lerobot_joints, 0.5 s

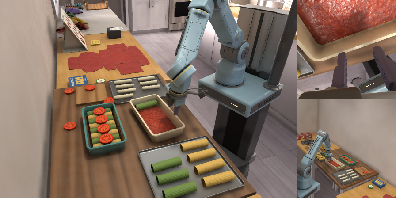R joints -5 40 15 98 -39 63 31, 558 103 81, -10 -17 -98, -29 -94 19, 40. Torso joints 556. Camera 1093 632 616, -51 -67 -54, -79 61 0
{"j1.pos": -4.5, "j2.pos": 39.7, "j3.pos": 15.1, "j4.pos": 98.0, "j5.pos": -38.5, "j6.pos": 63.0, "j7.pos": 31.4, "grip.pos": 56, "t1.pos": 555.5}

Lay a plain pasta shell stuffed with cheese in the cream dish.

{"j1.pos": -13.0, "j2.pos": 42.7, "j3.pos": 17.3, "j4.pos": 93.0, "j5.pos": -33.0, "j6.pos": 58.3, "j7.pos": 42.4, "grip.pos": 56, "t1.pos": 555.6}
